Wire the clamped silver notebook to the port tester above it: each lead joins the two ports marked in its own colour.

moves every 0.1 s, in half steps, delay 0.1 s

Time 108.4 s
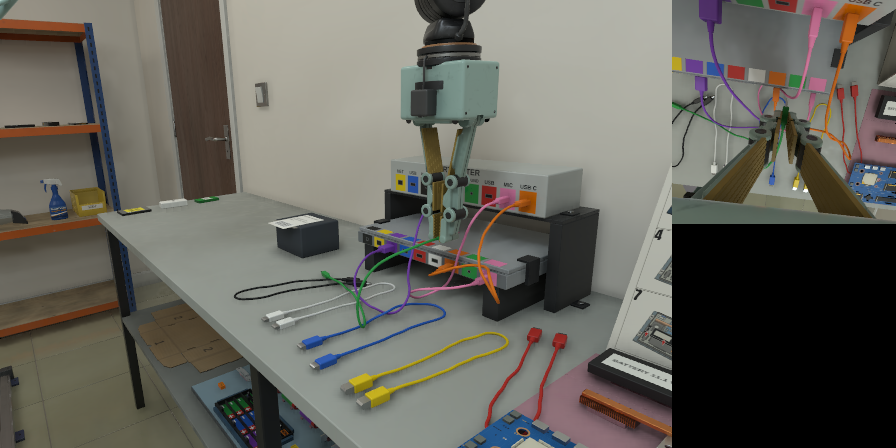C515 R542552428499600500560501420008e438415416

R502548496
R504534484
R508518475
R504506482
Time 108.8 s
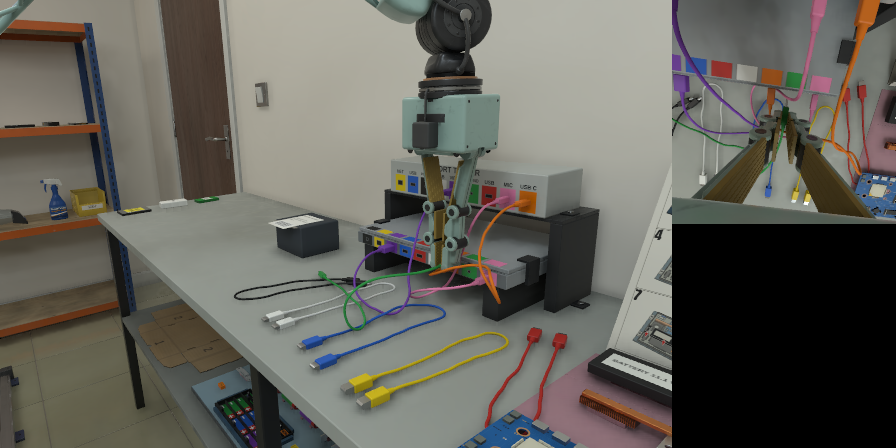C515 R544560424500600500560501420008e441418415

hold
R500498500
hold
hold
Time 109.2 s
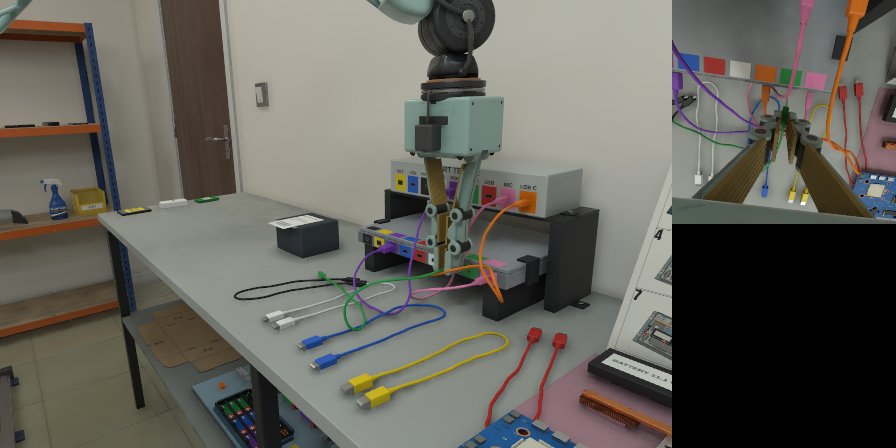C515 R544560424500600500560500420008e441418415

hold
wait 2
R508500506
R514500512
R511510510
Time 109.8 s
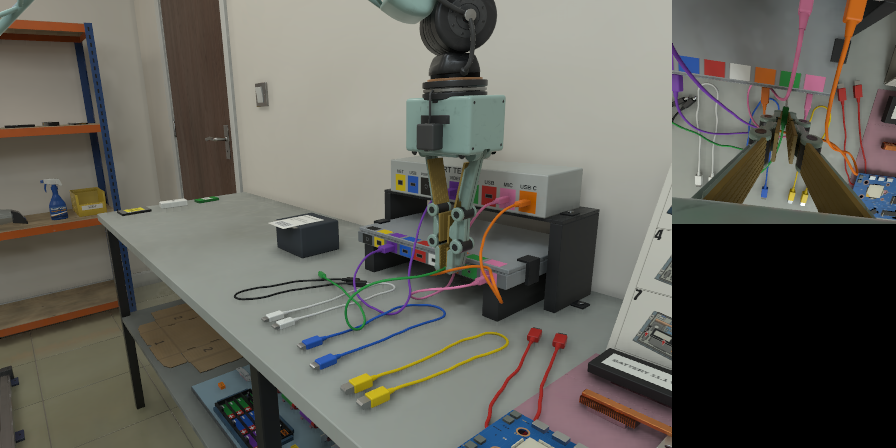C515 R546560426499600500560500420008e442419415

R504520504
R502524501
R500520500
R500510500
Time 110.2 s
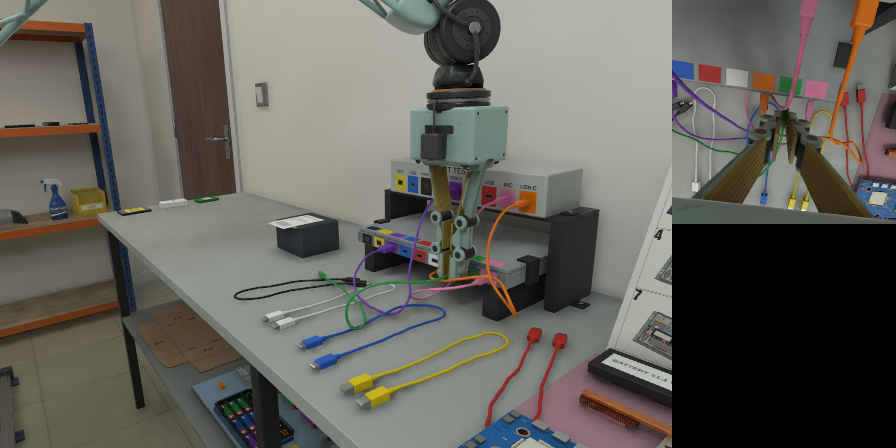C515 R546565426499600500560500420008e444421416

hold
R502498501
R504500502
R506500505
